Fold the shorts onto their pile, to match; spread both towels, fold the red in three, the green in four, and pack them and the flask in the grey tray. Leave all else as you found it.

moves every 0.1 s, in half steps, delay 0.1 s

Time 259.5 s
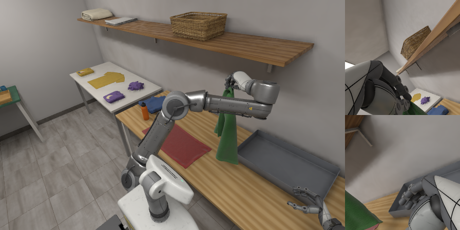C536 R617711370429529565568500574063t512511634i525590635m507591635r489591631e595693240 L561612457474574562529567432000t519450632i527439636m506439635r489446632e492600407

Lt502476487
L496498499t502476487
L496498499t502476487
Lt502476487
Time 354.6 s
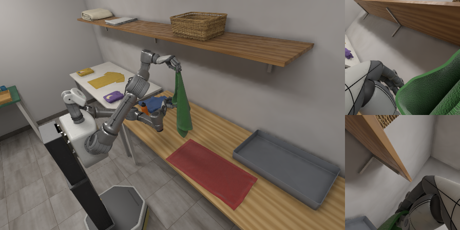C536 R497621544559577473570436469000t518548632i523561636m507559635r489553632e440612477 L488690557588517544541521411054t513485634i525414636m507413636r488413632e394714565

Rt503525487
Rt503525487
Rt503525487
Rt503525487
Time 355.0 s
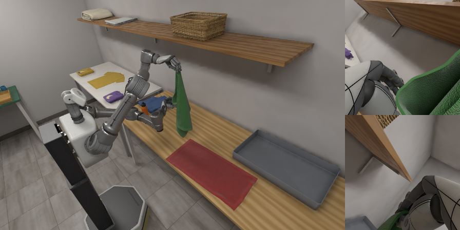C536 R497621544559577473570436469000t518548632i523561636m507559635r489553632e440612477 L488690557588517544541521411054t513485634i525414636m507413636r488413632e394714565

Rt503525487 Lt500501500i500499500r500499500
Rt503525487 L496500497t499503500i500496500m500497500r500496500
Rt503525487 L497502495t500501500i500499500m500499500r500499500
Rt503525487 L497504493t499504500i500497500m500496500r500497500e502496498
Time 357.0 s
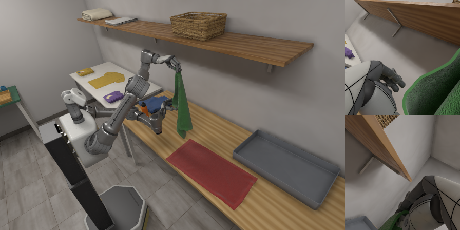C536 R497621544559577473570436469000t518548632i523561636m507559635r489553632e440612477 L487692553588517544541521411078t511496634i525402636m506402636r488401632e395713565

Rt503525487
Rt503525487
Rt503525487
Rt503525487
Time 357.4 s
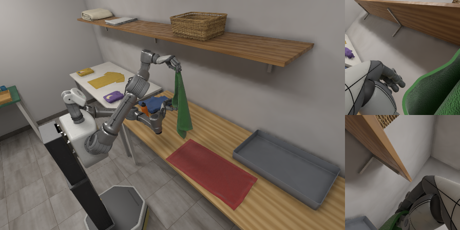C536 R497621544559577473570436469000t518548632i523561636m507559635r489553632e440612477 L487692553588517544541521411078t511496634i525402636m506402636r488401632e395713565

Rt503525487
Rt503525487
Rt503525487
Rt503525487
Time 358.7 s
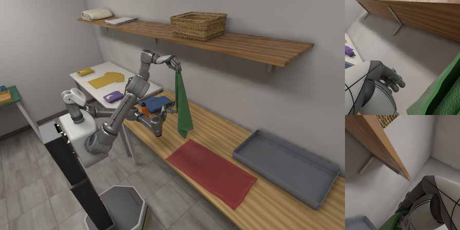C536 R497621544558577473570436469000t518548632i523561636m507559635r489553632e441612477 L488698552588517544541521411078t511496634i525402636m506402636r488401632e394713565

Rt503525487
Rt503525487
Rt503525487
Rt503525487
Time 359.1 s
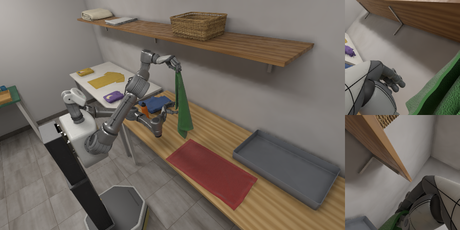C536 R497621544559577473570436469000t518548632i523561636m507559635r489553632e441612477 L487699552588517544541521411078t511496634i525402636m506402636r488401632e394713565

Rt503525487
Rt503525487
Rt503525487
Rt503525487
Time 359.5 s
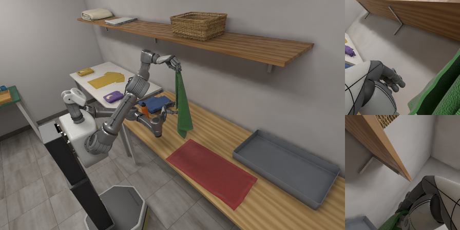C536 R497621544559577473570436469000t518548632i523561636m507559635r489553632e441612477 L487699552588517544541521411078t511496634i525402636m506402636r488401632e394713565

Rt503525487
Rt503525487
Rt503525487
Rt503525487
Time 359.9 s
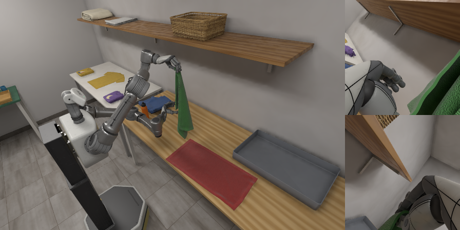C536 R497621544559577473570436469000t518548632i523561636m507559635r489553632e441612477 L487699552588517544541521411078t511496634i525402636m506402636r488401632e394713565

Rt503525487
Rt503525487
Rt503525487
Rt503525487
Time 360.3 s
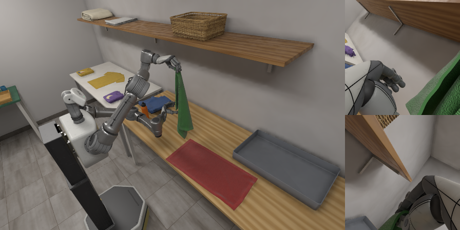C536 R497621544559577473570436469000t518548632i523561636m507559635r489553632e441612477 L487699552588517544541521411078t511496634i525402636m506402636r488401632e394713565

Rt503525487
Rt503525487
Rt503525487
Rt503525487
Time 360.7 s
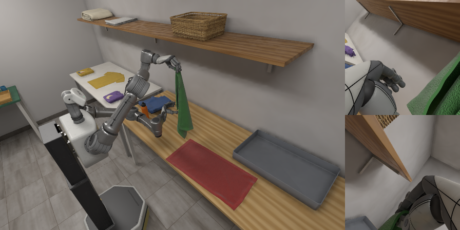C536 R497621544559577473570436469000t518548632i523561636m507559635r489553632e441612477 L487699552588517544541521411078t511496634i525402636m506402636r488401632e394713565

Rt503525487
Rt503525487
Rt503525487
Rt503525487
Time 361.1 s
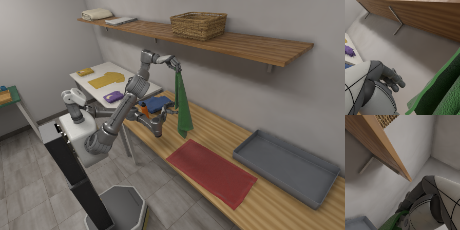C536 R497621544559577473570436469000t518548632i523561636m507559635r489553632e441612477 L487699552588517544541521411078t511496634i525402636m506402636r488401632e394713565

Rt503525487
Rt503525487
Rt503525487
Rt503525487
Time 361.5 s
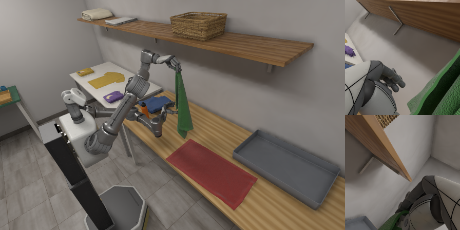C536 R497621544559577473570436469000t518548632i523561636m506559635r489553632e441612477 L487699552588517544541521411078t511496634i525402636m506402636r488401632e394713565

Rt503525487
Rt503525487
Rt503525487
Rt503525487
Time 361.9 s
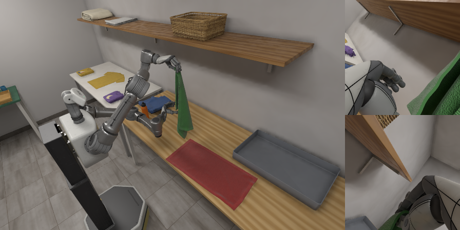C536 R497621544559577473570436469000t518548632i523561636m507559635r489553632e441612477 L487699552588517544541521411078t511496634i525402636m506402636r488401632e394713565

Rt503525487
Rt503525487
Rt503525487
Rt503525487
R496498499500502500500t503525487
R496498501500506500500t503525487e491500517 L496498499503500496500e501512496
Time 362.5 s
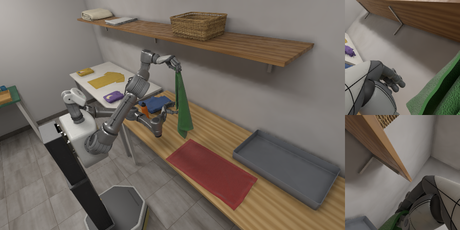C536 R497621544559577473570436469000t518548632i523561636m507559635r489553632e441612477 L487699552588517544541521411078t511496634i525402636m506402636r488401632e394713565

R496498501500510500500t503525487e480498525 L496498499507500495500e497514495
R495496503500514500500t503525487e472496536 L496500499511500492500
R495498503500518500500t503525487e469498544 L494498499514500490500
R495496503500520498500t503525487i499479491e466500547 L494498499514500490500
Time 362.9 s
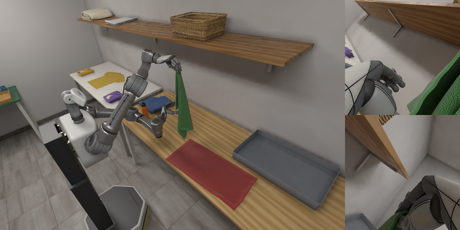C536 R497622544557577470568436465000t518548632i523561636m507559635r489553632e437610480 L487698551588514545541523412078t511496634i525402636m506402636r488401632e394715564

R496496501500520498500t503525487e468504549 L496498499514500490500e494514499
R496498501500520500500t503525487e467510551 L496498497514502490500
R498498500500520500500t503526487i492484493m499490496e469514554 L494498497514502490500e494516497
R498496502500520500500t503526487e469520554 L494496497514500490500
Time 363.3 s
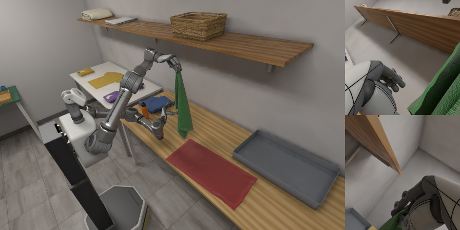C536 R497622544551577462562436455000t518548632i531556635m507559635r489553632e430610489 L487698551589502545543529414078t511496634i525402636m506402636r488401632e393717565

R496496501500516498500t503526487e475522553 L496498499511500492500
R496498501500512498500t503525487i492483492 L496498499509500491500
R496498499500508498500t503525487r500499500e489520533 Le494512497
Rt503525487e494512523 L496498497502500498500
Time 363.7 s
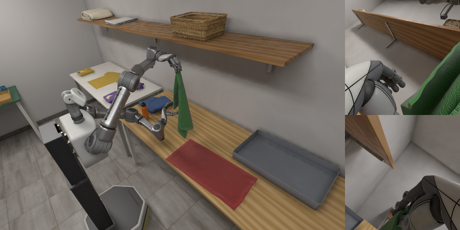C536 R497621544547577456556436447000t518549632i528558636m506559635r489553632e425613497 L487698551589493545545533417078t511496634i525402636m506402636r488401632e393718565

Rt503525487i496481491
Rt503526487
R496498497500500500500t503525487
Rt503526487
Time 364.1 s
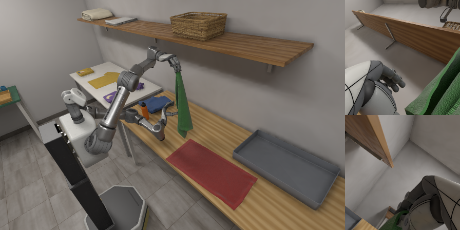C536 R497621544546577455555436446000t518549632i524559636m505559635r489552632e423613499 L487698551589492545545534417078t511496634i525402636m506402636r488401632e392719564

R496498499t503526487
Rt503526487
Rt503526487
Rt503526487i501478491
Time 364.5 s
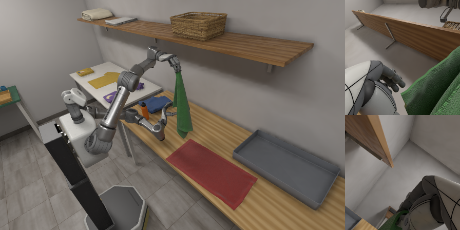C536 R497621544546577455555436446000t518549633i520561636m505557635r489552632e423613499 L487698551589492545545534417078t511496634i525402636m506402636r488401632e392719564

Rt503526487
Rt503526487
Rt503526486
Rt503526486i501477490
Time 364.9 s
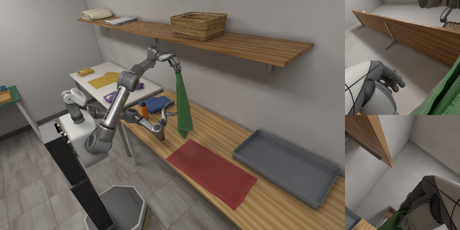C536 R497621544546577455555436446000t518549633i520562636m505557635r489552632e423613499 L487698551589492545545534417078t511496634i525402636m506402636r488401632e392719564

Rt503526486
Rt503526486
Rt503526486
Rt503526486
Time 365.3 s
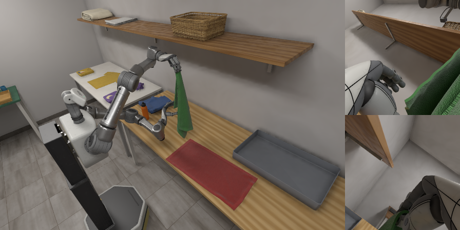C536 R497621544546577455555436446000t518549633i521562636m505557635r489552632e423613499 L487698551589492545545534417078t511496634i525402636m506402636r488401632e392719564

Rt503526486
Rt503526486
Rt503526486
Rt503526486
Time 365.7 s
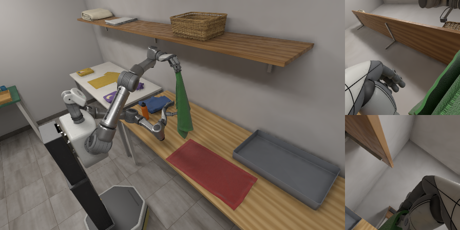C536 R497621544546577455555436446000t518548633i521562636m505557635r489552632e423613499 L487698551589492545545534417078t511496634i525402636m506402636r488401632e392719564

Rt503526486
Rt503526486
Rt503526486
Rt503526486
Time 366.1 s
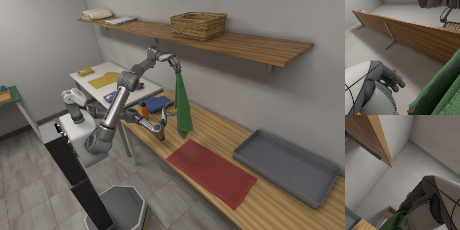C536 R497621544546577455555436446000t518548633i521562636m505557635r489552632e423613499 L487698551589492545545534417078t511496634i525402636m506402636r488401632e392719564

Rt503526486
Rt503526486
Rt503526486
Rt503526486
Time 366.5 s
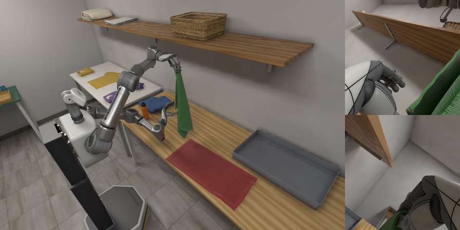C536 R497621544546577455555436446000t518548633i521562636m505557635r489552632e423613499 L487698551589492545545534417078t511496634i525402636m506402636r488401632e392719564

Rt503526486
Rt503526486
Rt503526486
Rt503526486
